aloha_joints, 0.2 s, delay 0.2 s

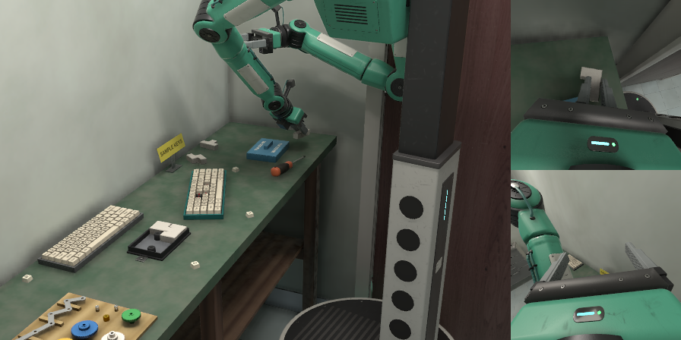R joints -5 4 -7 117 76 -55 120, 511 -46 378, 50 86 -2, 86 -50 -4, 110. L joints 66 -9 -138 72 30 1 -137, 383 -219 66, -12 -69 -72, -99 16 1, 18. Torso joints 903. Camera -617 1539 801, 51 -76 -40, -83 -55 -1
[1.151, -0.154, -2.403, 1.261, 0.531, 0.021, -2.390, 0.17, -0.087, 0.062, -0.115, 2.049, 1.321, -0.964, 2.092, 1.00, 0.903]

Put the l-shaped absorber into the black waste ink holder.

[1.199, 0.007, -2.317, 1.485, 0.471, -0.081, -2.405, 0.16, -0.087, 0.062, -0.116, 2.049, 1.319, -0.964, 2.093, 1.00, 0.902]
